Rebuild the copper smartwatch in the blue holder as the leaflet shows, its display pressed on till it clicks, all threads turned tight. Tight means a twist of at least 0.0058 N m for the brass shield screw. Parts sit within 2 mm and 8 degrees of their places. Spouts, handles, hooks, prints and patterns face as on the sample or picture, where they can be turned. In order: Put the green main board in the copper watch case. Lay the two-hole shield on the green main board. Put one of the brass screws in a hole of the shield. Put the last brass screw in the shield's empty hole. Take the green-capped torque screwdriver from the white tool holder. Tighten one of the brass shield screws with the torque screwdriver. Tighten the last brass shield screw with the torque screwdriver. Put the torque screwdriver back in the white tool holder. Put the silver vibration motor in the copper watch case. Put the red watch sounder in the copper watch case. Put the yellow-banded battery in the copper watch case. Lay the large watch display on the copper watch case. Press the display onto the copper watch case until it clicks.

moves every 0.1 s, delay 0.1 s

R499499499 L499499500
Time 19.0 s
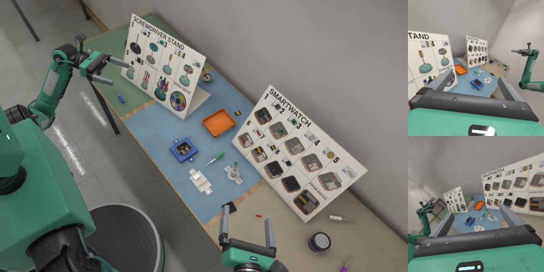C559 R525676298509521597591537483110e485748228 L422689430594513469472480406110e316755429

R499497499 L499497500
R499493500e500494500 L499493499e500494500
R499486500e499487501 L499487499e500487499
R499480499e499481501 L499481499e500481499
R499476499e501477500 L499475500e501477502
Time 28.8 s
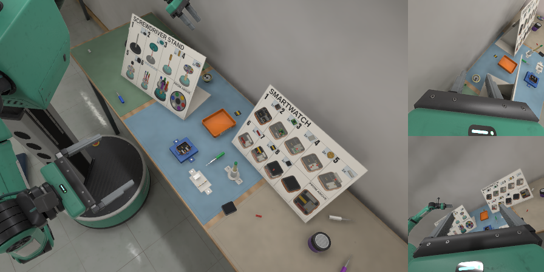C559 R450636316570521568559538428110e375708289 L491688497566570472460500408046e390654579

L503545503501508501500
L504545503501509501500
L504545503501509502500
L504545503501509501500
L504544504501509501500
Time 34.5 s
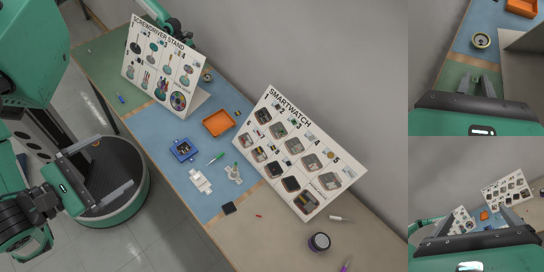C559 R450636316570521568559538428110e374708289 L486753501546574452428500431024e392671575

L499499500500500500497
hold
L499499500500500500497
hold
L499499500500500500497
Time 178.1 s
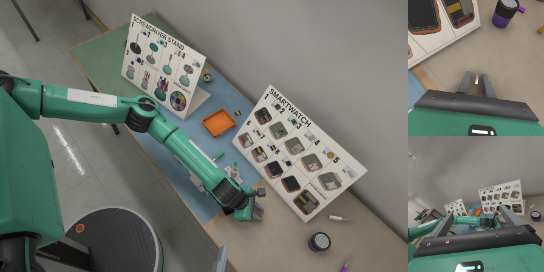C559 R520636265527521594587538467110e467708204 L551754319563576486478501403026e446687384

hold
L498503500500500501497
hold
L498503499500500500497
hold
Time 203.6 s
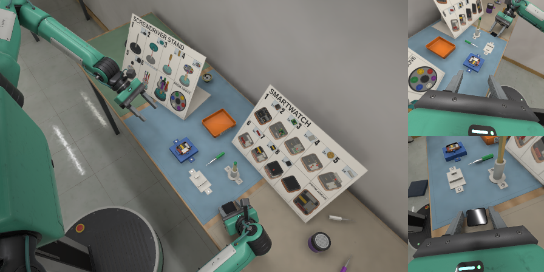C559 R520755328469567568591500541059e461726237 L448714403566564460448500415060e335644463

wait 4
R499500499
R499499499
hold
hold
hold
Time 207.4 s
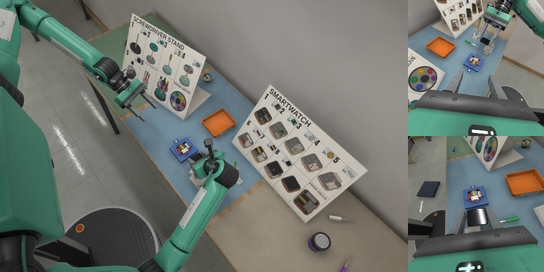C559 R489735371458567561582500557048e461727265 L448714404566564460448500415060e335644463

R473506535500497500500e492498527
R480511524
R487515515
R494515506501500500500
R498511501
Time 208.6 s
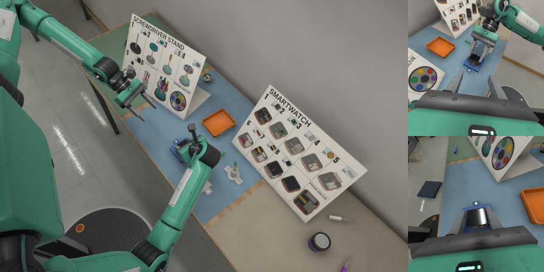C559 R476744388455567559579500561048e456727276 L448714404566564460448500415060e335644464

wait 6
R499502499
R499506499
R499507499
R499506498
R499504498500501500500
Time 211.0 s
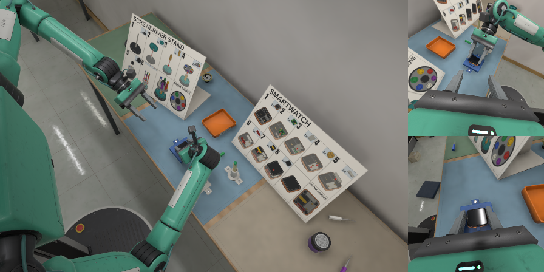C559 R476747388455567559580500560050e455728276 L448714404566564460448500415060e335644464

R499499498
hold
hold
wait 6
R501497498
R502495497
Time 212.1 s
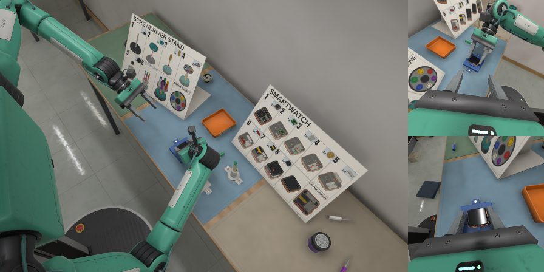C559 R476747388455567559580500560053e455728276 L448714404566564460448500415060e335644463

R501495497
R500496498
hold
hold
R499499499500500500460
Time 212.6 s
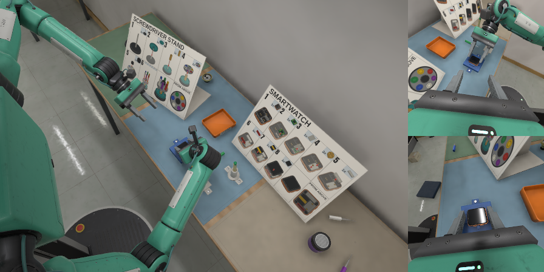C559 R476746387455567559580500560053e456727275 L448714404566564460448500415060e335644464

R499499499500500500460
R499499499500500500460
R500499499501500500470
hold
hold
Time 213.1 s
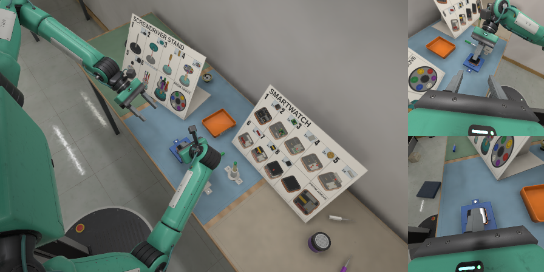C559 R476746388455566560580500560000e456727276 L448714404566564460448500415060e335644464

hold
R499501499
R499502499
R499503499e497500504
R499503499
hold
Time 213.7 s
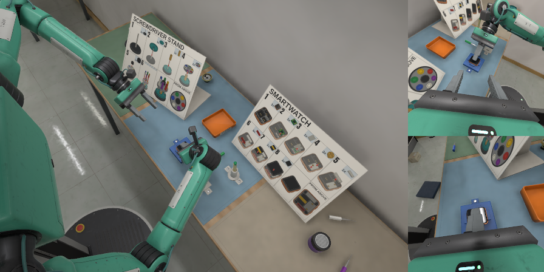C559 R476747388455566560580500560000e455728276 L448714404566564460448500415060e335644464

R500502498
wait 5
R500503498
R500505498
R499506498
R499508498
R499510498
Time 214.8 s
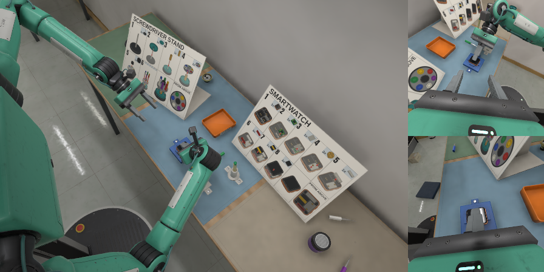C559 R476747388455566560580499560000e455728276 L448714403566564460448500415060e335643464

R500512498
R500512498498500499500
hold
hold
R499511497
R499508497
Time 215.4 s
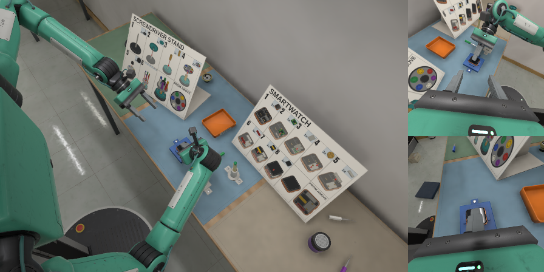C559 R477747388455565561580498561000e455728276 L448714403566564460448500415060e336643464

R499505497
R499503498
R498501498
R498500498
hold
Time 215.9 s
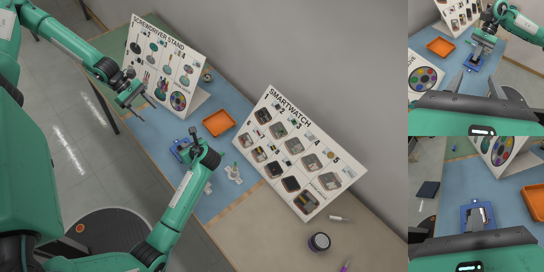C559 R476747388455566560580499560000e455728276 L448714404566564460448500415060e335644464

L499499498
hold
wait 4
R500491499
R499480498
R497465494e505497502
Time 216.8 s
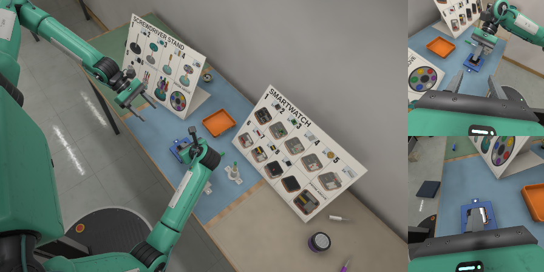C559 R476746388455567560580499560000e455727276 L448714403566564460448500415060e335644464

R494455488500500500540e505497500
R490452481500500500540e506498495 Le500503500
R488456476500500500540e506499491
R488463476500499501540e504500491
R489470480500499501530e503500494
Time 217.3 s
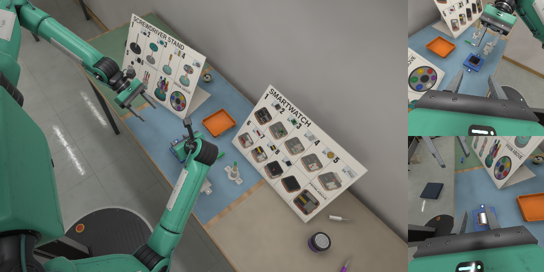C559 R473725381456567559580499560050e458727273 L448714403566564460448500415060e335644463

R492479485
R495487490
R498493495
hold
hold
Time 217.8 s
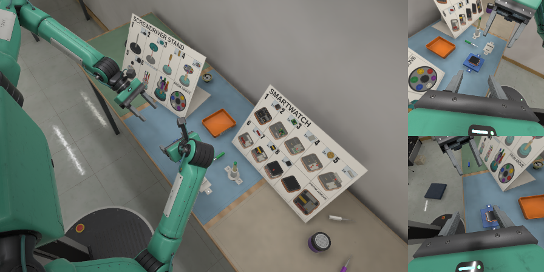C559 R470715374455567559579500561080e459727271 L448714403566564460448500415060e335644463

hold
hold
R499499498
hold
hold
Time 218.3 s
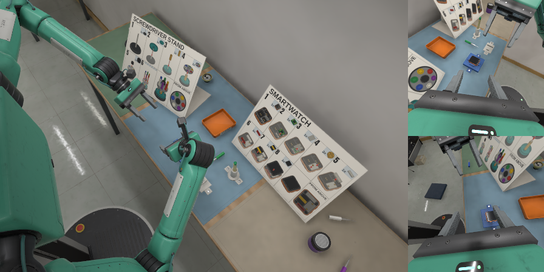C559 R470715374455567559579500561080e459727271 L448714403566564460448500415060e335644463

hold
hold
hold
hold
hold
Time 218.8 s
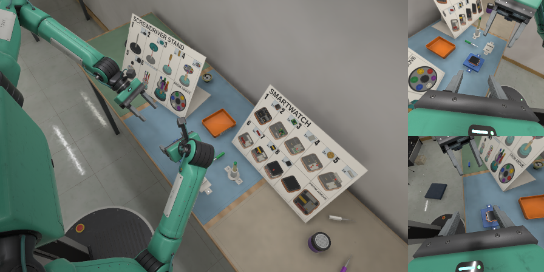C559 R469715374455567559579500561080e459727271 L448714403566564460448500415060e335644463

done
